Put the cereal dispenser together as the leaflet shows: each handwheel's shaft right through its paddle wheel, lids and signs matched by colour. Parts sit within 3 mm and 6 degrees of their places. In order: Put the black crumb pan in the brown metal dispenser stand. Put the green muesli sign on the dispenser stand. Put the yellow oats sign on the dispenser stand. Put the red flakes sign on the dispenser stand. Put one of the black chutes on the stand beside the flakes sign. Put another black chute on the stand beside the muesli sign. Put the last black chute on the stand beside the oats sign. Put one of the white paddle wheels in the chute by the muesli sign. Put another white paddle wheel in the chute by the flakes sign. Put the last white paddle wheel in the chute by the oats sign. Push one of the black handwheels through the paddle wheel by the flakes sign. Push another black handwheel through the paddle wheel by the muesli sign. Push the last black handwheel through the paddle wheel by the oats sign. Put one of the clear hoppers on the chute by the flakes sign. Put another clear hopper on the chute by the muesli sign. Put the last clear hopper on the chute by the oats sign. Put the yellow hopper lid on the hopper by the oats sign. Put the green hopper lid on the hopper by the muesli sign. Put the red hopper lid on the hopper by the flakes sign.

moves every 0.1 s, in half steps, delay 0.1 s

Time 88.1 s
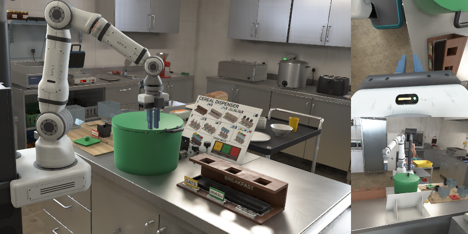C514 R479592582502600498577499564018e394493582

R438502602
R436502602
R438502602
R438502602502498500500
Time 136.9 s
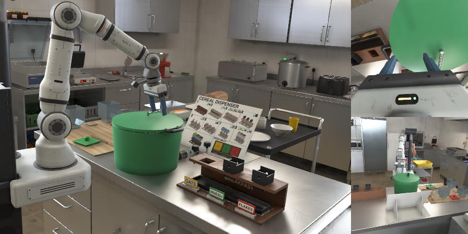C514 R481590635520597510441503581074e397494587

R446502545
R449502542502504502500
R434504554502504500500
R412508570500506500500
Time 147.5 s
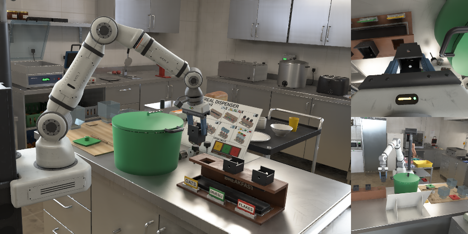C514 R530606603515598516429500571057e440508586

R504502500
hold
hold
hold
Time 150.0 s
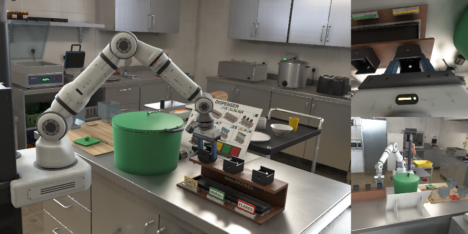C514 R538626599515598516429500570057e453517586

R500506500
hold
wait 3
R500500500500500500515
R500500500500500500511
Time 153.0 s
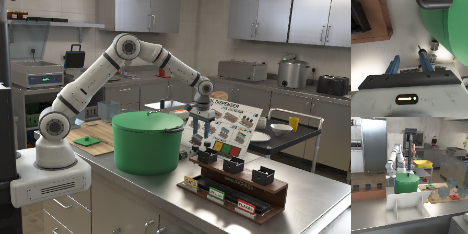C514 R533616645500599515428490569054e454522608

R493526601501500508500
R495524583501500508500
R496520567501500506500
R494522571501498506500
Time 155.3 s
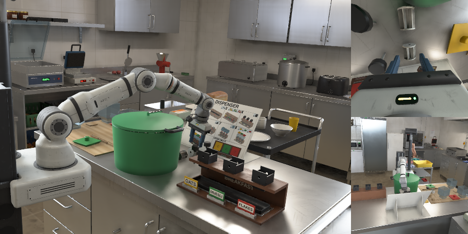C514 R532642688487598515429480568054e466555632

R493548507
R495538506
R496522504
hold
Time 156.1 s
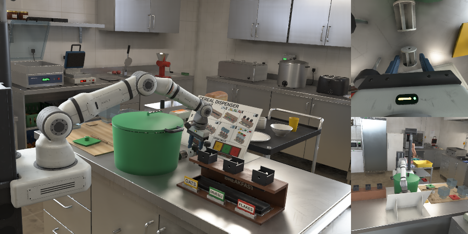C514 R531651689487598515430480568046e467559634

R500500500500500500460
hold
hold
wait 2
R502476498
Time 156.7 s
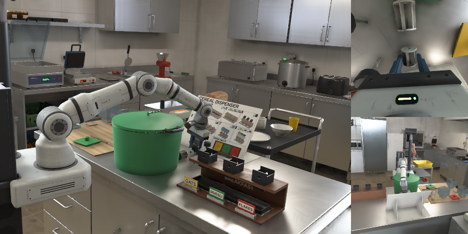C514 R531651689487598515430480568039e467559634

R502452496
R505432492
R507428487
R510424475498500498500
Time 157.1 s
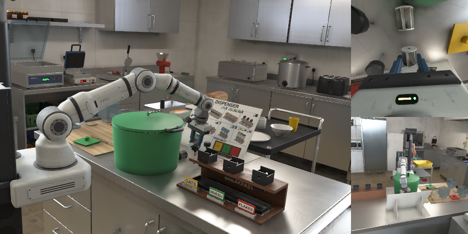C514 R532640688487598515430480568039e465554632

R510424457
R514428433496502498500
R521432412496502498500
R528442399496500496500
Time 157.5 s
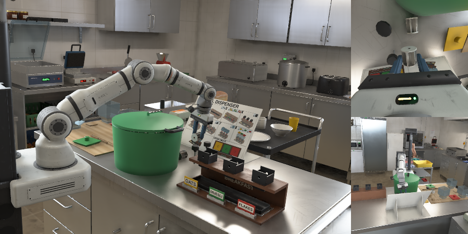C514 R535625676488599513430483569039e464544625

R529450395
R526462405496500498500
R523470420
R520476432496500498500
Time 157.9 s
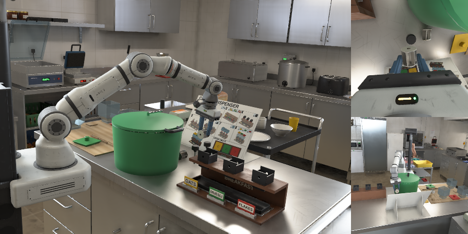C514 R540617657490599511430485570039e464537615

R521476436
R523476420498500498500
R530472401498500496500
R532472387496500496500
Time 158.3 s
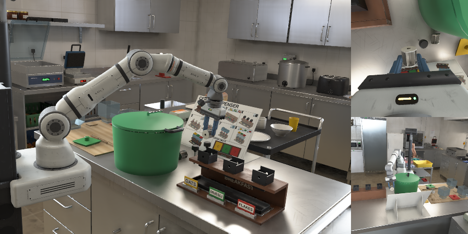C514 R545612641492599509429488570039e464533607

R532474383496500496500
R530480385496500496500
R530484387496500496500
R526488401496500496500
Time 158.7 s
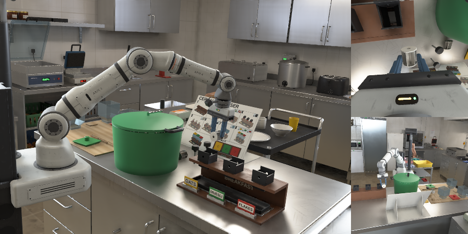C514 R551608618494600507429491570039e465531597

R521494418496500496500
R520496428
R519496422498500496500
R522496406496500496500
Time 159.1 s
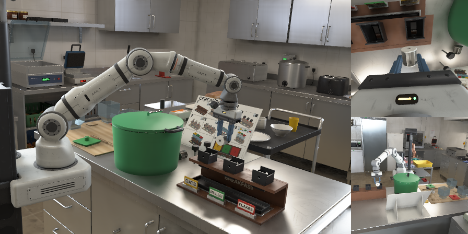C514 R555607604496600505429494570039e466532592

R525496395496500494500
R524496404496500494500
R519498420
R513502443496498498500
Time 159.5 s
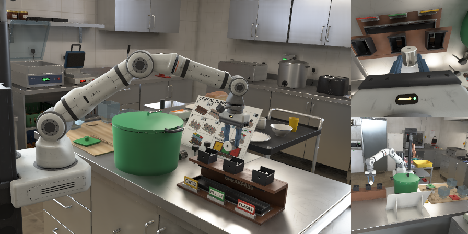C514 R560606583500600502429498570039e468534582

R509506459
R506510473498500498500
R502514482
R501514492
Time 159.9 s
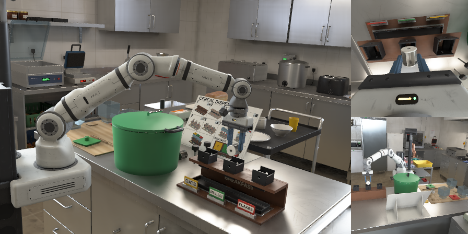C514 R561608577500600501429500570039e469535579

R502512496
hold
hold
hold
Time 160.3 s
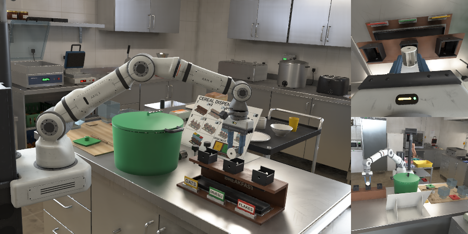C514 R561610576500600501429500570039e470536579

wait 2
R500502502
R500506502
R500510502
R500514500
R498520500
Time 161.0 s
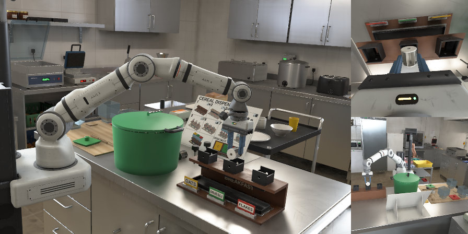C514 R561611577500600501429500570039e470536579

R498524500
R500528500
R500528500
R500526500
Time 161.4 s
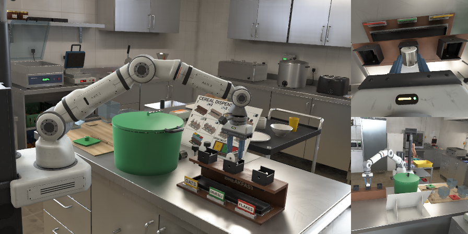C514 R561617577500600501429500570039e471537579

R500520500
R500516498
R500510498
hold
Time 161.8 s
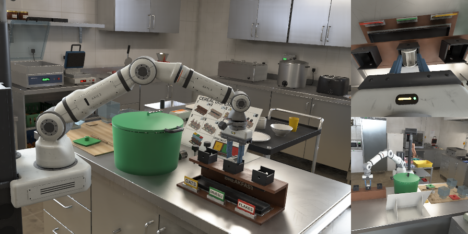C514 R561620577500600501429500570039e472538579

hold
R500500500
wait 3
R498500500500500500515
R498500500500500500508
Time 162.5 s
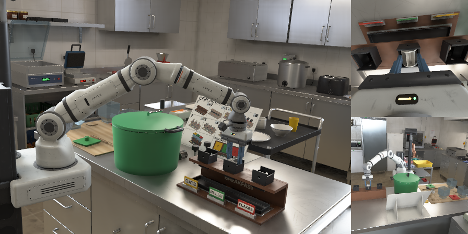C514 R561621576500600501429500570039e472539579

hold
R500500500
hold
hold
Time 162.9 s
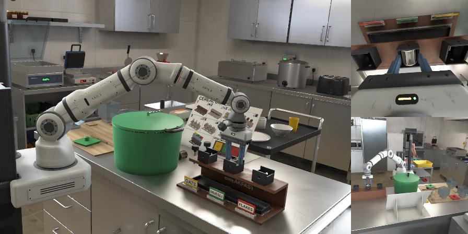C514 R561621577500600501429500570047e472538579

hold
hold
R500484500
R496468504
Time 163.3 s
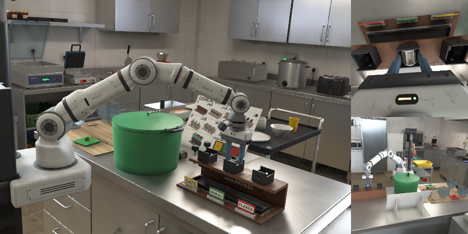C514 R561620577500600501429499570047e472538579

R487460513500500498500
R470464529502500496500
R448464551503500494500
R426460575503500492500
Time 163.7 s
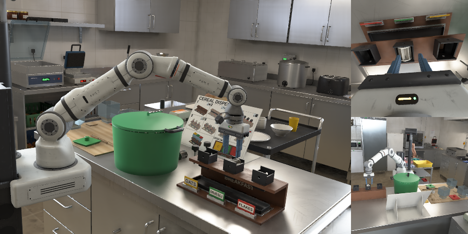C514 R556613582503600502429501570047e465529581

R407454590505502490500
R400450599505502490500
R398450599505502490500
R398452601505502490507
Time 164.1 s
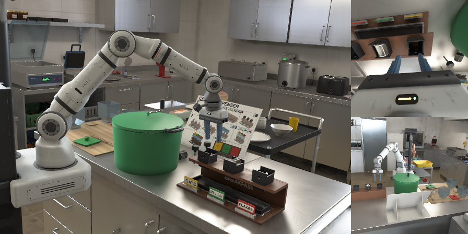C514 R537604601511599505430504571047e446512588

R398456603507502489500
R398458603507502489500
R400462601507502489500
R406464596505500492500
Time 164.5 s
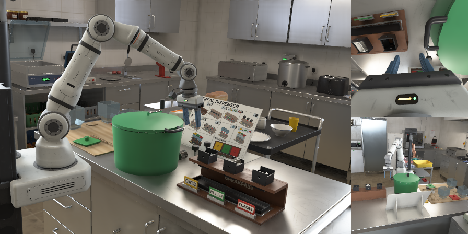C514 R517596621519598508432507573054e425501593

R419472581505500494500
R435478566503500494500
R452486550504500496500
R458488546504500496500
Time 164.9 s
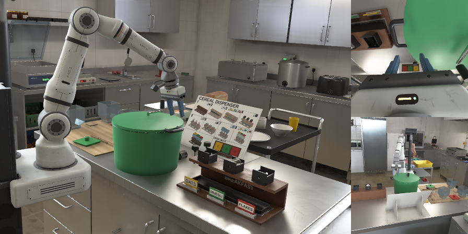C514 R503591635524597511432509573054e413497593

R447488557504500496500
R426486579505498494500
R410486598505498492500
R403490607505500490500
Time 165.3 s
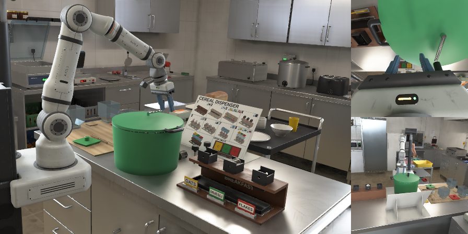C514 R490589649528595513432510573054e404495593

R407496608505500490500
R412500602505498492500
R427504587505498494500
R444506569505500494500
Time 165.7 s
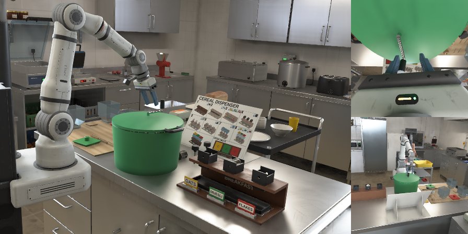C514 R472589669535592516433513573054e399495596

R456506554504500496500
R458508552502498496500
R445516567503498494500
R429530588503498492500
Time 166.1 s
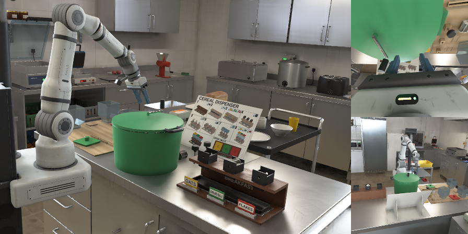C514 R463591681538591518433514573054e398495600

R417548603503498492500
R415562606503498494500
R416576599503496494500
R420584595503496494500
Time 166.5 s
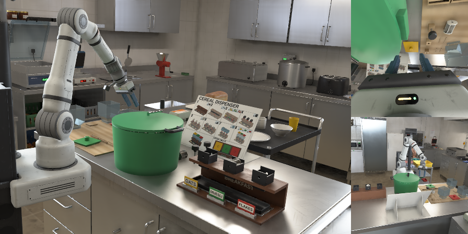C514 R447602701543588519433517573054e398500616

R425596591503496494500
R429604586504496496500
R435606580504496496500
R438602576502496496500
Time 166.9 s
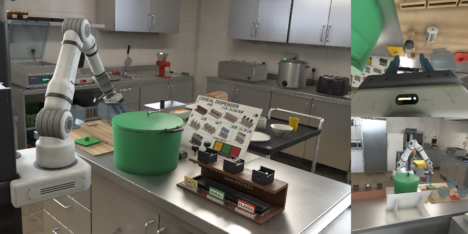C514 R433621719547586522433518572054e395510637

R447590565502496498500
R460574554502496498500
R479552534
R492536521
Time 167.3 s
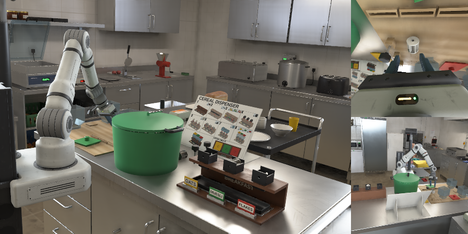C514 R424637730548585523431519570054e392521651

R501520510
R504512504
hold
hold
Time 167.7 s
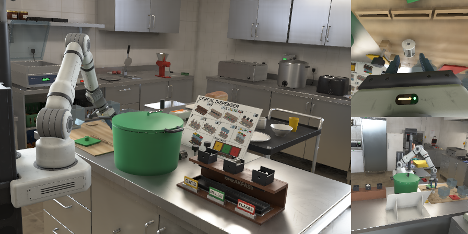C514 R425640731548585524431519570054e392523654

hold
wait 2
R510516505
R521532510
R525542514
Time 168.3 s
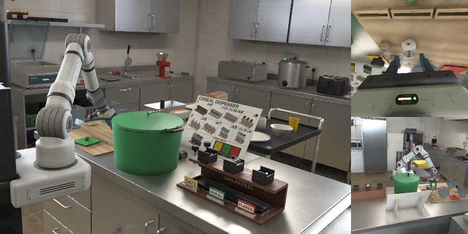C514 R427643732548585524431519570054e393526656

R521536512
R512520505
hold
R500500500
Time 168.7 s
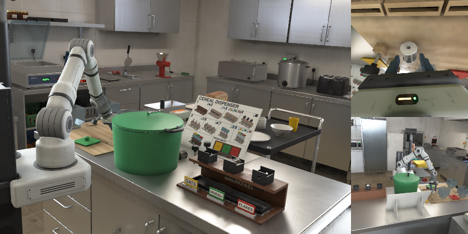C514 R430648734548585524431519570054e395529659

R500500500500500500460
R500500500500500500460
R500498500500500500460
R500498498500500500460
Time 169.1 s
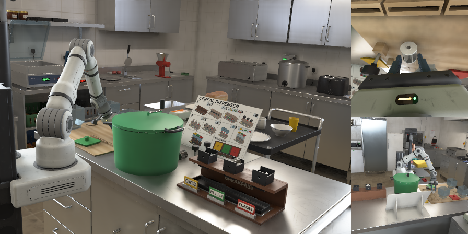C514 R430648734548585524431519570039e395529659

R500500500500500500490
R500500500500500500490
R500500500500500500490
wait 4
R500482498
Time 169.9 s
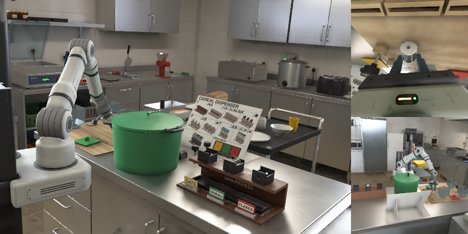C514 R430648734548585524431519570038e395529659

R501460494
R508432479502500502500
R515414465
R522392450502500504500
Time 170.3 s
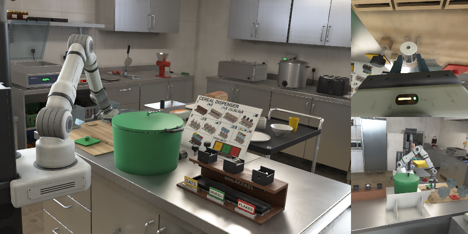C514 R431636730547585525431518570038e396521651

R525376442500498504500
R531370435501498506500
R536374429500500504500
R547386420502500504500
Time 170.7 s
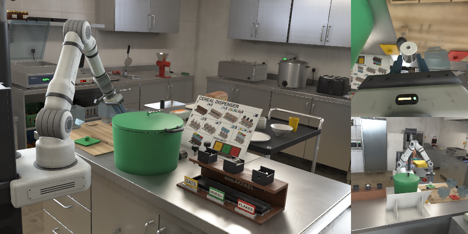C514 R437612717544586526430514570038e397506630

R556400409
R568414398500500502500
R575426393500502502500
R581440391502502502500
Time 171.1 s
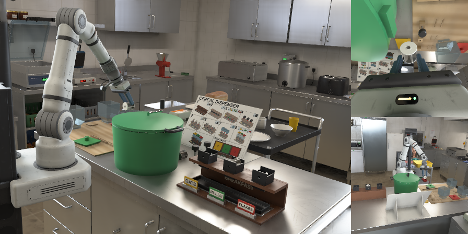C514 R449594698542586528429512569038e397497607

R585450386
R586460384
R588466384500502500500
R590472384
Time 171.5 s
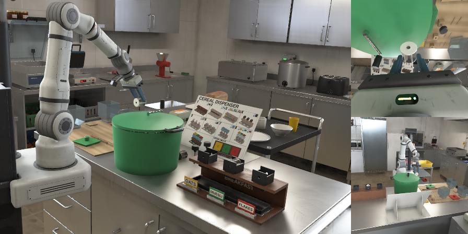C514 R465585675541586529429510570038e394494590

R594476384500502500500
R596482383502502500500
R598490383
R601496385
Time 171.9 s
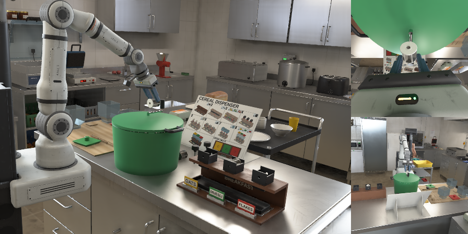C514 R484582652541586531429509570038e392493585

R603502387500502500500
R605508389500502502500
R605512391
R605518391502500502500
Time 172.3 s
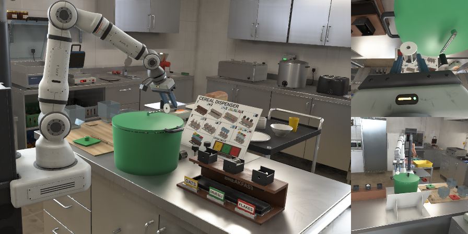C514 R504582630540586531429507571038e400494586

R605522393
R607526394502502502500
R608528398
R608532398502500502500
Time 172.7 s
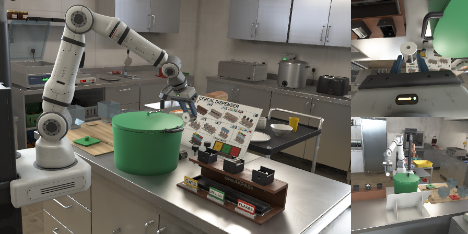C514 R524587610539586533429505571038e418498584

R608534398
R608534398502500502500
R608534400502502500500
R608532402502502500500
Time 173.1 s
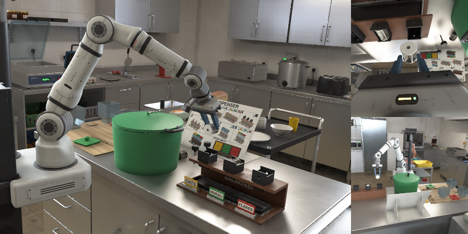C514 R546593590538586535429503570038e438507577

R608534402502502500500
R608534402502500502500
R606534405502500502500
R603532411
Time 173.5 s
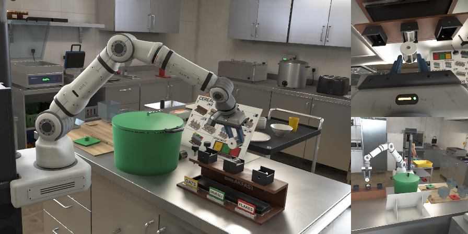C514 R567599570537586536429501570038e458524567

R596530422500500500500
R577528437500500500500
R558526455
R536522471
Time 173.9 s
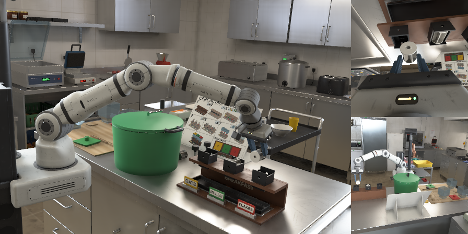C514 R583605557536586537428500570038e473545559

R521520484
R510514495
R502510500
hold
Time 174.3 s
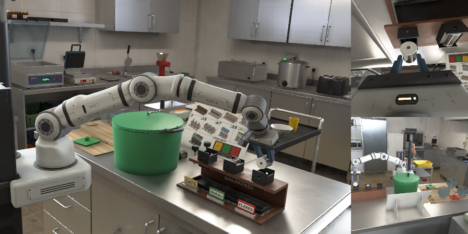C514 R586608555536586536429500570038e475550558

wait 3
R500500500
hold
hold
R500502500500498500500
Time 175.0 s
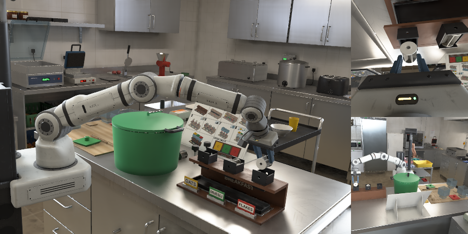C514 R586608555536586536429500570038e475550558

R502504502
R502508502
R500512500
R498520500
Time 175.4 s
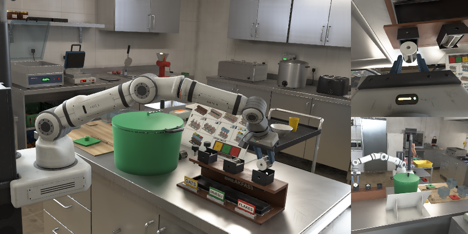C514 R586610555536586537428500569038e476551558

R500526498
R500530500
R500530500
R498528500
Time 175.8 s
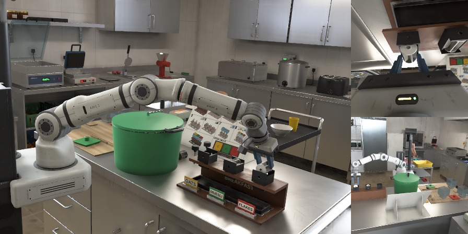C514 R586615555536586537428500569038e476552558

R498524500
R500516500
R500510500
hold
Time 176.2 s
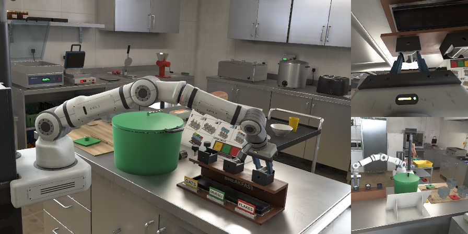C514 R586619555536586537428500569038e477554558

hold
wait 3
R500500500500500500514
R500500500500500500509
hold
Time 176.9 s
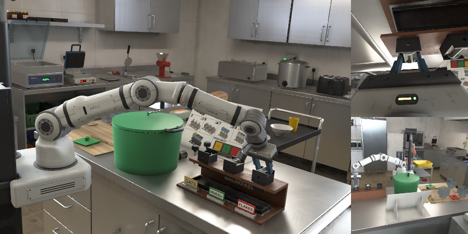C514 R586619555536586537428500570042e477554558

hold
hold
hold
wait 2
R491480491
